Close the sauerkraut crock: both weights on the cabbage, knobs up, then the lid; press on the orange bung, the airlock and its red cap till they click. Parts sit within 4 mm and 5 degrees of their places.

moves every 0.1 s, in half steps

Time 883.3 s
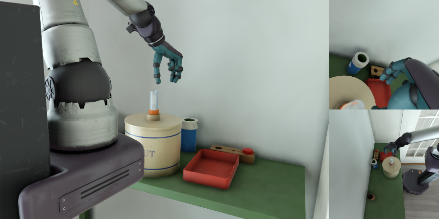C514 R505535497501600501577499564051t515513624i524579625m506580625r490541566l479539559e436448413

R632560524501520502500
R629570521501520502500
R626576521501520502500
R625580519500520500500
R622584519500520500500
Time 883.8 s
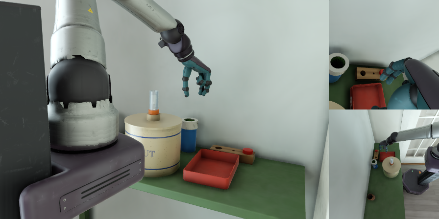C514 R530548503500600500585500552051t515514624i524579625m506580625r490540566l479539559e449457434

R622586519502520499500
R619588519502520499500
R619588519502520499500
R618590520500520500500
R616590518500520500500
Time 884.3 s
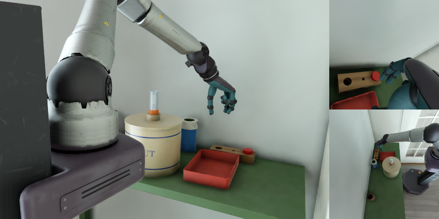C514 R554565508500600500592500540051t515514624i524579625m506580625r490540566l479539559e465472451

R616594518503522500500
R614594518503520500500
R609594517502520499500e579622545
R598592516502518499500
R577582513502516499500
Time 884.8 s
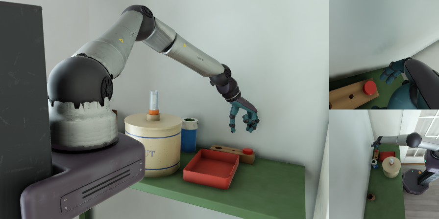C514 R577584512500600499596500527051t515514624i524579625m506580625r490540566l479539559e482494461

R552566508502512499500
R528542502
hold
hold
hold
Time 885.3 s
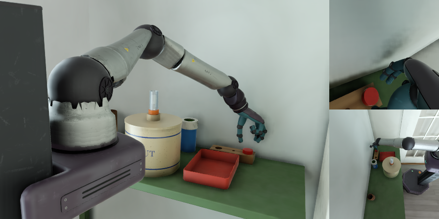C514 R584592513500600500598500522051t515514624i524579625m506580625r490540566l479539559e487505463

hold
R500518500
R500534500
R499546498
R500548497
